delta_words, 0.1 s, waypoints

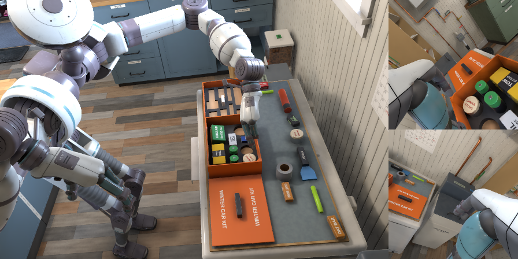R -299 601 427, 0 100 -1, 98 0 -19, 119, tips 21 -14 152, 30 130 154, 6 130 155. L 103 887 848, 11 97 -20, 13 18 97, 40, tips 22 -16 153, 22 -99 155, 8 -55 93. Base. Camera 1018, -9 69 72, 99 13 0

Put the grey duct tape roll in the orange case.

R right 0 tipaway 0t500500500i500500500 L right 18 down 1 near 19 tipaway 2 ccw 14 tipright 1 open 1t500501500i500501500m500500500 B500500500
